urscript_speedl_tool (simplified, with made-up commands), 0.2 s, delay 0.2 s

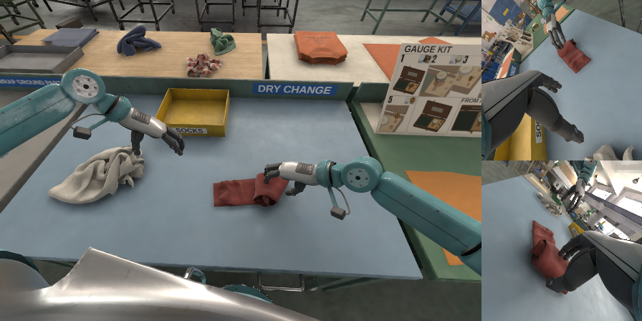R 110 506 290, -27 95 14, -85 -30 44, 56, tips 15 11 124, 21 82 126, 4 82 125. L -234 434 361, -8 100 -1, -99 -8 -12, 96, tips 15 12 123, 21 -106 124, 4 -106 125. Base. Head 15 53. Camera 1395, 0 80 60, 100 0 0

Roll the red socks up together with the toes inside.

right: speedl(in_tool([0.000, -0.002, 0.006, 0.00, 0.00, 0.00]), a=5)
right: rq_move(107)
right: set_thumb([0.000, 0.000, 0.000])
right: set_index([0.000, 0.000, 0.000])
right: set_middle([0.000, 0.000, 0.000])
left: speedl(in_tool([0.000, 0.000, 0.000, 0.00, 0.00, 0.00]), a=5)
left: rq_move(0)
left: set_thumb([0.000, 0.000, 0.000])
left: set_index([0.000, 0.000, 0.000])
left: set_middle([0.000, 0.000, 0.000])
set_base([0.000, 0.000, 0.00])
set_head([0.00, 0.00])
